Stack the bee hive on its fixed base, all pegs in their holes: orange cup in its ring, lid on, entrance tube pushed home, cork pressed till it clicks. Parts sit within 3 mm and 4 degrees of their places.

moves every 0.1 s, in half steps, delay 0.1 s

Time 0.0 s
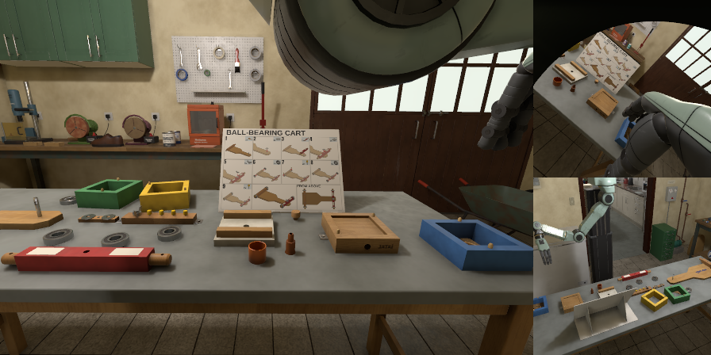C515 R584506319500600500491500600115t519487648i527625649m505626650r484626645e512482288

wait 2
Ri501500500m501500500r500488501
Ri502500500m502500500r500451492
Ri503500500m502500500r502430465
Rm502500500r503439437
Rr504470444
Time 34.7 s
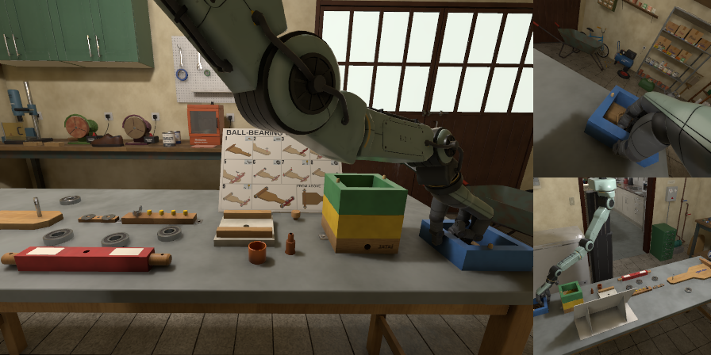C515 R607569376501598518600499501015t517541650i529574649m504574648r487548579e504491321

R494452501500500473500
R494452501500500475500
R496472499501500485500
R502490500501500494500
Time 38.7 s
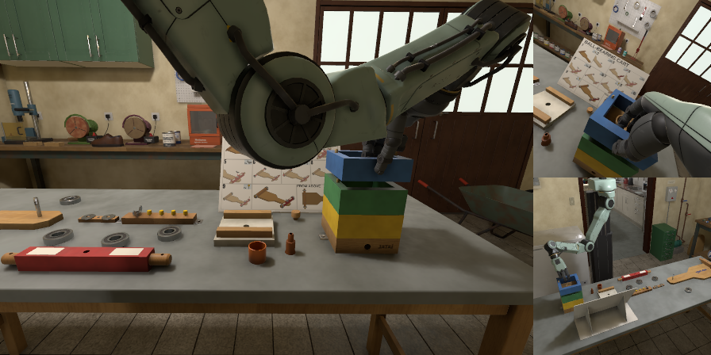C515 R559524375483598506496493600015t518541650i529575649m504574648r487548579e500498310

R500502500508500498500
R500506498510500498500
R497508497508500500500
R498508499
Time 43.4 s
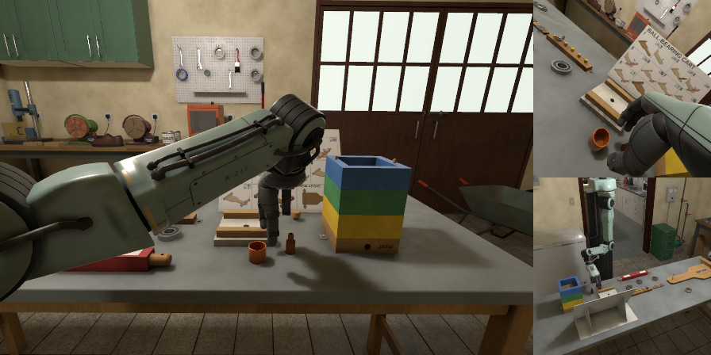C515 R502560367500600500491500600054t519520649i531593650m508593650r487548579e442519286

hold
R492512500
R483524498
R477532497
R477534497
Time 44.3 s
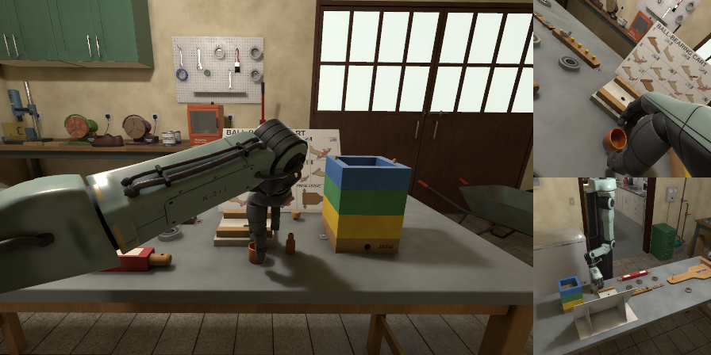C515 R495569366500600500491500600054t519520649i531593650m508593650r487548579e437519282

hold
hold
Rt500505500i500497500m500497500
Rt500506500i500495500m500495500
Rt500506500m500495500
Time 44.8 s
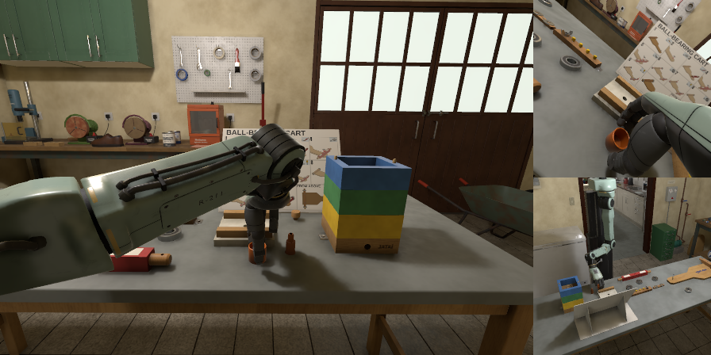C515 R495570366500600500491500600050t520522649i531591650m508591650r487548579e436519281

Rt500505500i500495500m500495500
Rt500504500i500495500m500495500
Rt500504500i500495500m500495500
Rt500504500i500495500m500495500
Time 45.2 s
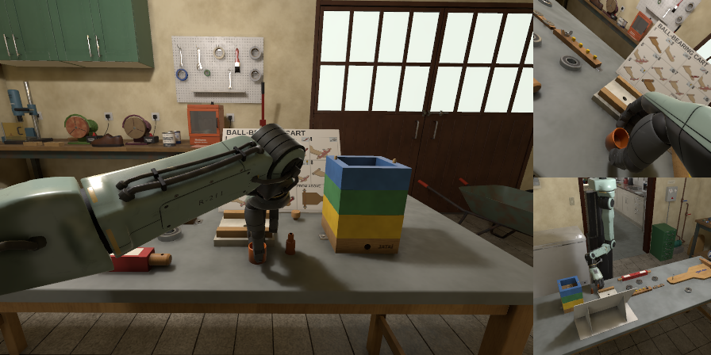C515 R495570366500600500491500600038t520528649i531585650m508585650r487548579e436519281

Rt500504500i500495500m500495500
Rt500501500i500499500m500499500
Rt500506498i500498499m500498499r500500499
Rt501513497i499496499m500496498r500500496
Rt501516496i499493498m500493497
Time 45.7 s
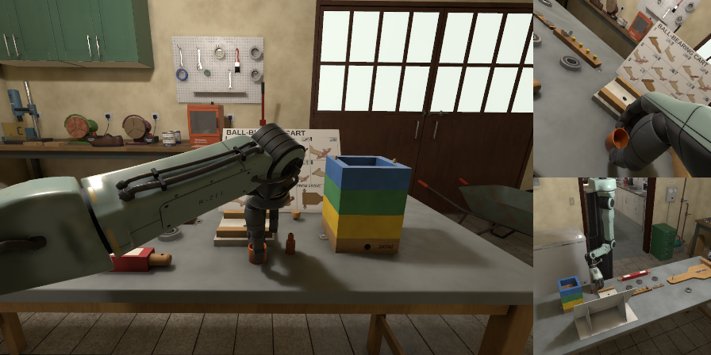C515 R495570366500600500491500600034t520529649i531583650m508582650r487548579e436519281

R500488500r500500496
R500468500i499492498r500500497
R500456500r500500497
R500456500r500500497
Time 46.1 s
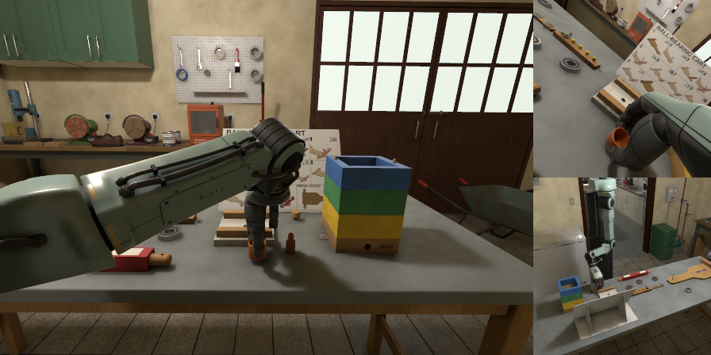C515 R495567366500600500491500600032t520531648i531582650m508581649r487549574e437519281

R500468500r500501497
hold
Rr500501497
R500500500
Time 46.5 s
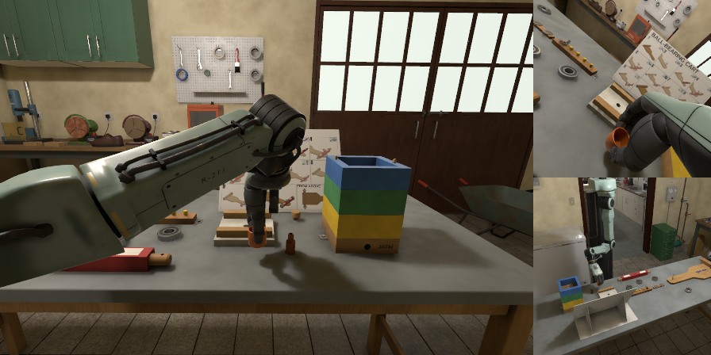C515 R495560366500600500491500600032t520531648i531582650m508581649r487549571e437519282

hold
R500488500r499502498
R500466500500502500500
R505440503500510500500
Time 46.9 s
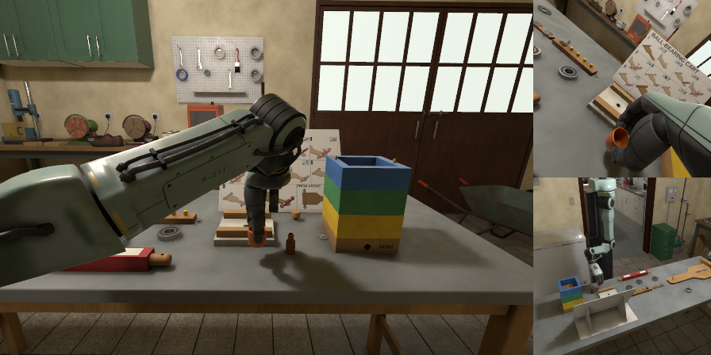C515 R495559366500600500491500600032t520531648i531582650m508581649r487550568e438519282

R514416505499518502500
R523400509499524502500
R532398515500530500500
R544404518500532500500
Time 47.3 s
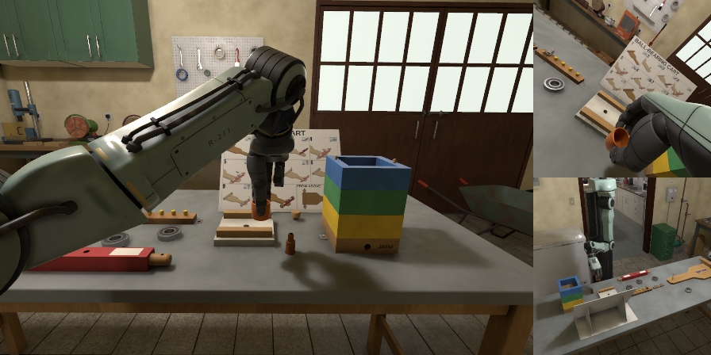C515 R498541367500600500504500600032t520531648i531582650m508581649r486552567e442519286

R557412521499530502500
R568422527499530502500
R578432532500530500500
R585442535500530500500
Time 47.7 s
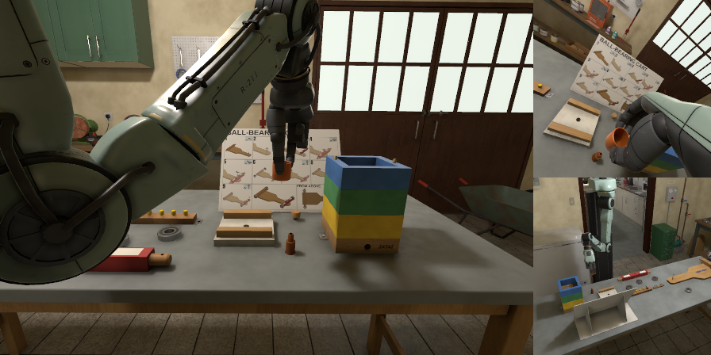C515 R510522372499600500528500596032t520531648i531582650m508581649r486552567e456518297

R589452536498530500500
R593464537500530500500
R596476538500530500500
R598486538500530498500
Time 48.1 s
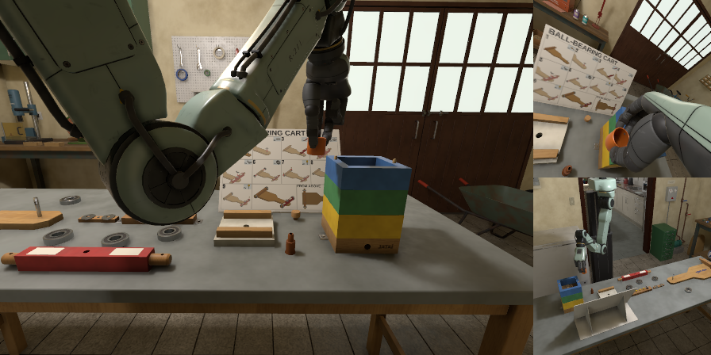C515 R529511380497600500549501587032t520531648i531582650m508581649r486552567e472512311

R600496539501530498500
R593510537501526498500
R582522531501518498500
R559536523501510496500
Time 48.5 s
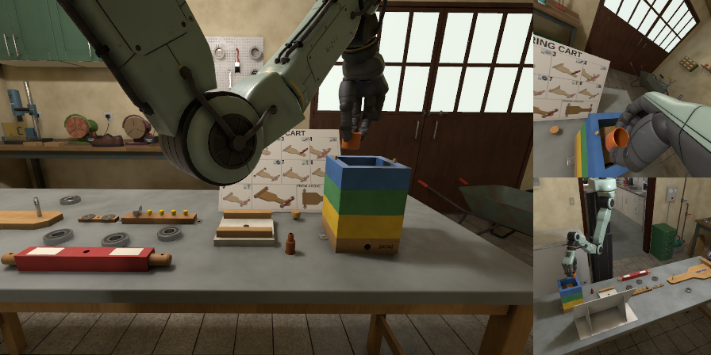C515 R551510389497600500567502574032t520531648i531582650m508581649r486552567e484505320

R528552512
R507556502
R498548499
R498534499
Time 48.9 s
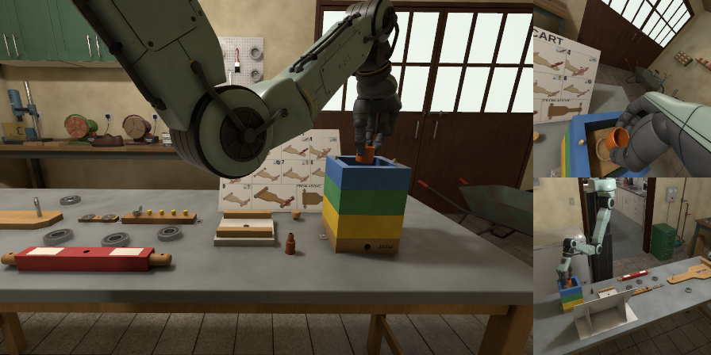C515 R560519392498600501571501571032t520531648i531582650m508581649r486552567e485504320

R498518500
hold
hold
hold
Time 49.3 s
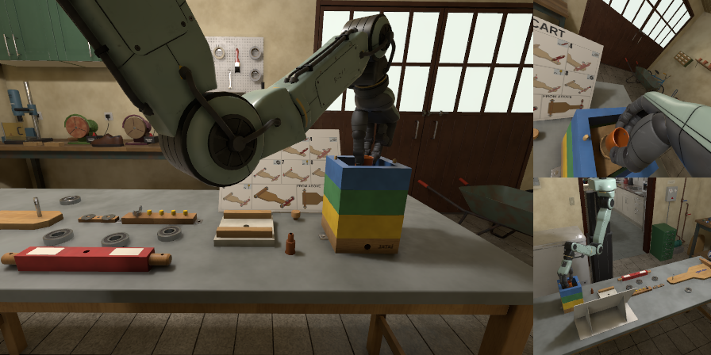C515 R559524392498600501571501571032t520531648i531582650m508581649r486552567e483505318

hold
R500506498
R499512496
R500516498
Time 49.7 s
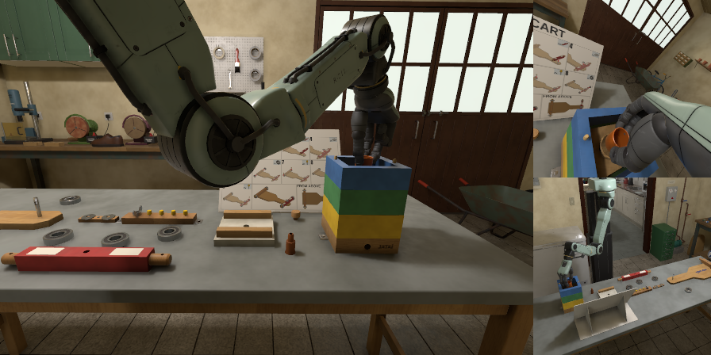C515 R559524392498600501571500571032t520531648i531582650m508581649r486552567e482506318

R500516500
R498516500
R500516500
hold
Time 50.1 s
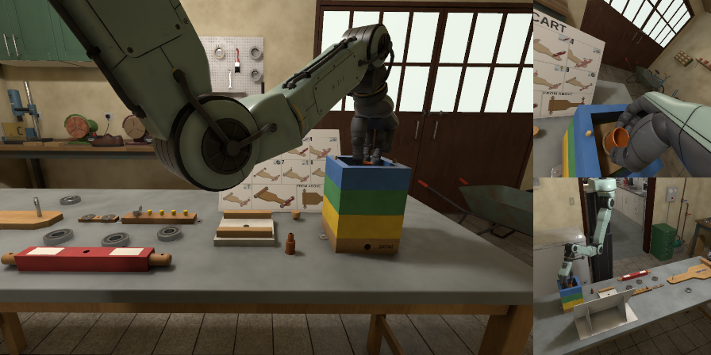C515 R559528392498600501571500571032t520531648i531582650m508581649r486552567e481507317

R500502498
hold
hold
Rt500511498i499494499m500495499
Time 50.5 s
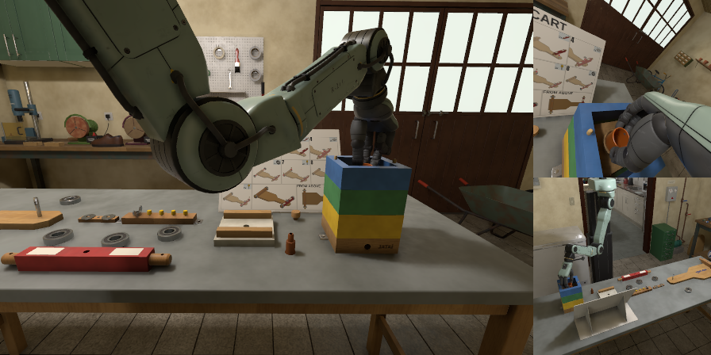C515 R559529391499600501571500571033t520530649i531582650m508582649r486552567e481507317

Rt500504500i500498500m500498500
Rt500499500i500501500m500501500
hold
Rt500499500i500501500m500501500
Rt500499500i500501500m500501500
Rt500497500i500503500m500503500
Ri500503500
Rr500499501
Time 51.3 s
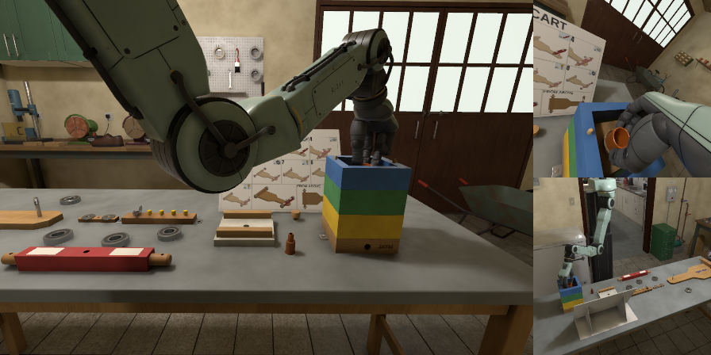C515 R559529391498600501571500571039t520527649i531585650m508584649r486552567e481507317

Rt500499500m500502500r500498506
R500496500t500499500
R500480500r500500508
R498460500r501499506
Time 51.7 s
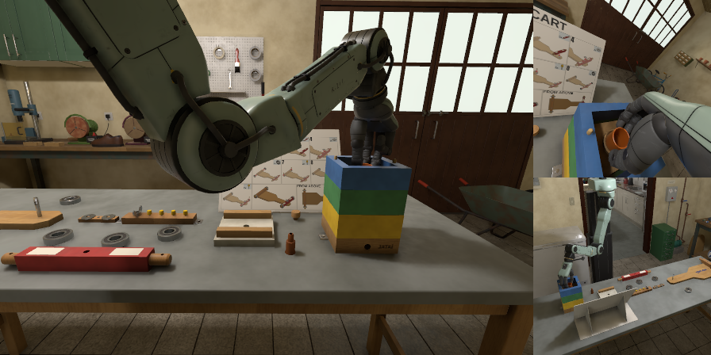C515 R559529391498600501571501571042t520526649i531587650m509587649r486550573e481507317

R494442499500498500500r501499506
R485434498500496500500
R461440491500490500500
R435454485500482500500
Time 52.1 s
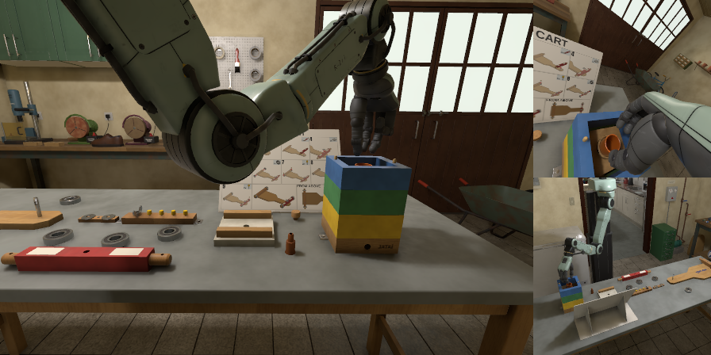C515 R557516391499600501569500572043t520525649i531587650m508587649r487549579e483505319

R413478482500476500500
R401502481500472500500
R399522484499470502500
R402534487499470502500
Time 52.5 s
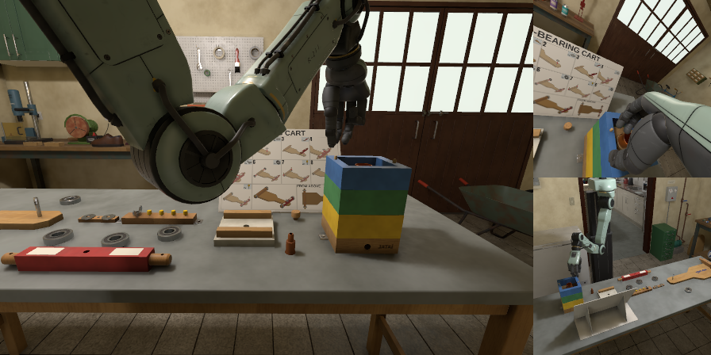C515 R537512387500600502554498584043t520525649i531587650m508587649r487549579e476509315

R403542491500470502500
R405548492500470502500
R406554496499470502500
R409558498498472500500
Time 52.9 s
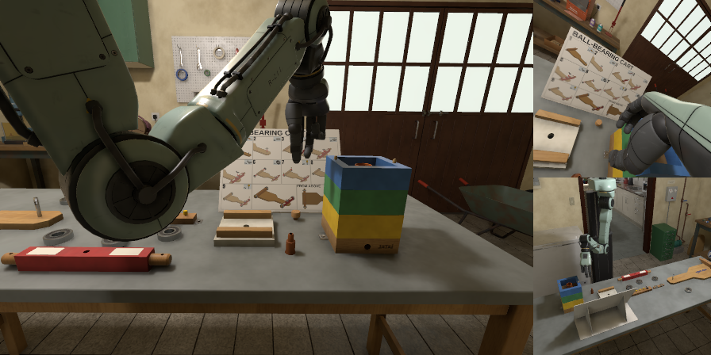C515 R516522385500600501534499594043t520525649i531587650m508587649r487549579e463515306

R413562499500474500500
R418566500500474502500
R424572500499474502500
R430576501498474500500
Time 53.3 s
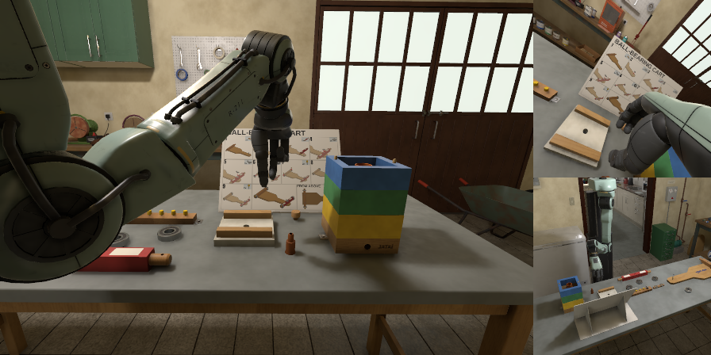C515 R497536384500600500513500599043t520525649i531587650m508587649r487549579e451518296

R444582499500480500500
R457582500500486502500
R475564500502492501500
R494542499
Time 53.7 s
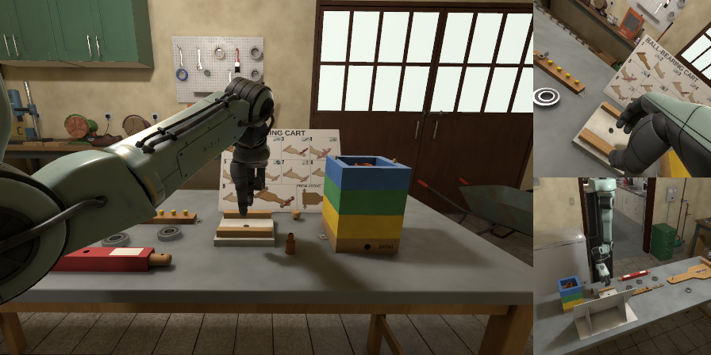C515 R485554384500600499499501600043t520525649i531587650m508587649r487549579e444519288

R500524500
R502510500500500500500
hold
R500500500
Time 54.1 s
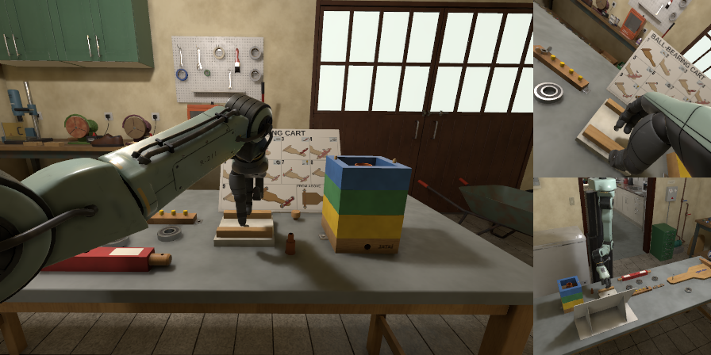C515 R485558384500600500499500600043t520525649i531587650m508587649r487549579e442519286

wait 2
R500512500
R500526500
R500532500500502500500
R500532500
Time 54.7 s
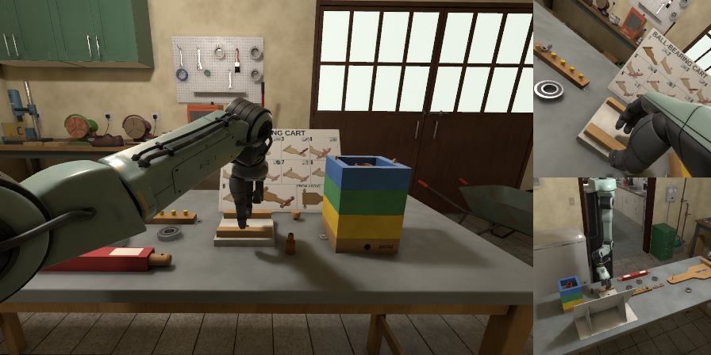C515 R485561384500600500499500600043t520525649i531587650m508587649r487549579e442519285

R500530498
R500526498
R500514500
R498504500
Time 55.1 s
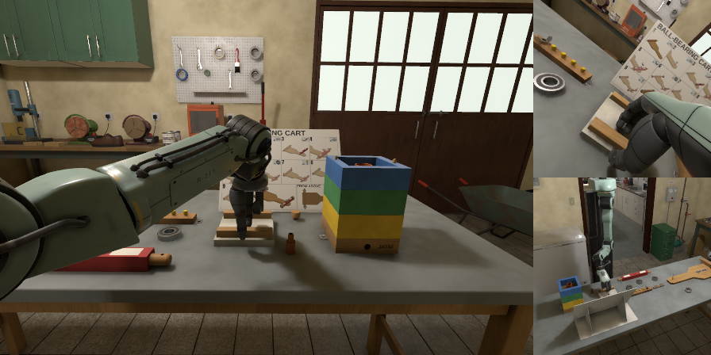C515 R485568384500600500500500600043t520525649i531587650m508587649r487549579e441519284

hold
hold
Rt501509500i496494500m497494501
Rt501512501i498495501m497492500
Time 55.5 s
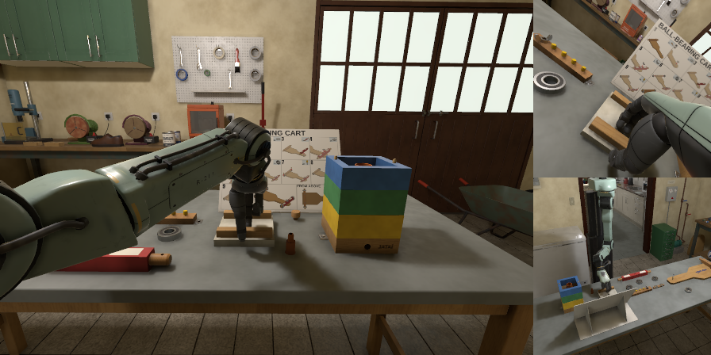C515 R485568384500600500500500600042t520525649i531587650m508587649r487549579e441519284

Rt501513500i498492499m497491498
Rt501514499i500490498m499489496
Rt502515498i499490498m500490497
Rt502517497i499491498m500491497
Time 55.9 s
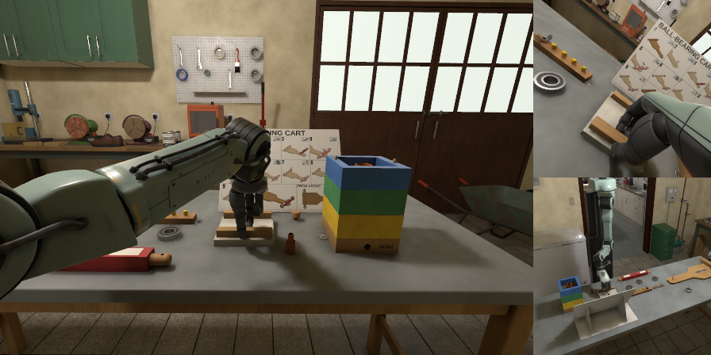C515 R485568384500600500500500600019t521539649i528577649m505576648r487549579e441519284

Rt501520495i499491498m500491497
Rt501522494
Rt500522493m501490496
Rt499523493
Rm501490496
Rt498523493
R502498500
R502480500502500500500
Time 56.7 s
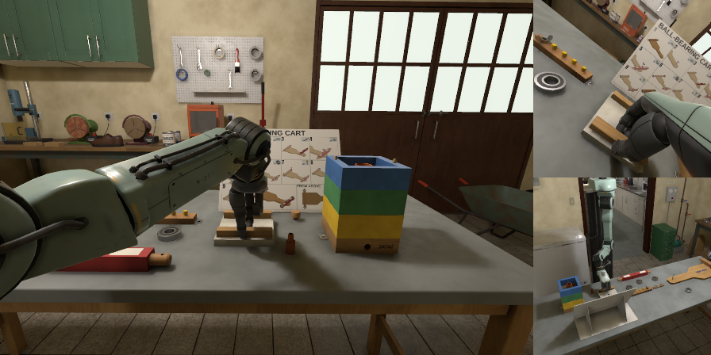C515 R485568384500600500500500600017t520541650i528576650m505576648r487549579e441519284

R500460502
R500452500502500500500
R500456500504500499500
R500474500
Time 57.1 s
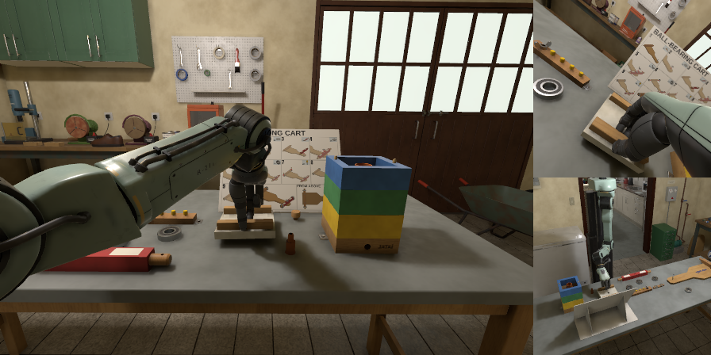C515 R485561384500600501500499600017t519542650i528577650m505578649r487549579e441519284

hold
R500498500
hold
R500494500
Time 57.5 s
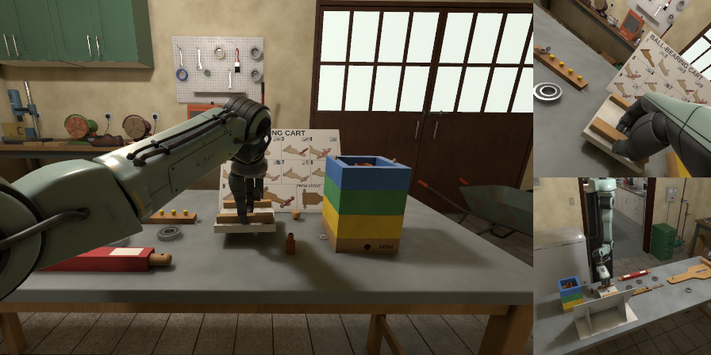C515 R485558384500600501500499600017t519542650i528577650m505578649r487549579e441519285

R501476498
R505454497
R513430495502500501500
R521410493
